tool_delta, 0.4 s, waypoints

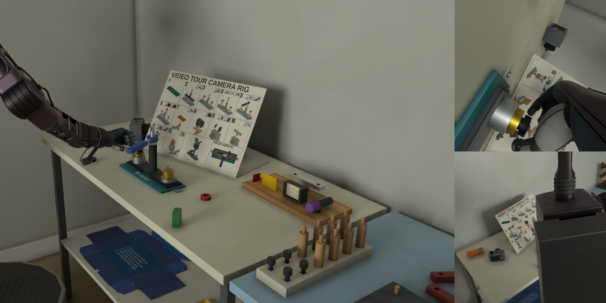R -279 573 1572, 94 35 -2, 2 0 100, 23, tips 12 14 104, 12 64 105, 5 36 62, -8 34 55, -18 32 50. Base. Camera 636, 1 34 94, 100 -3 0

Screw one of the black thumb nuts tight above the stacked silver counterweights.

R500498500466500487501t500499500i500501500m500500500r500500499l500500500 B500500500
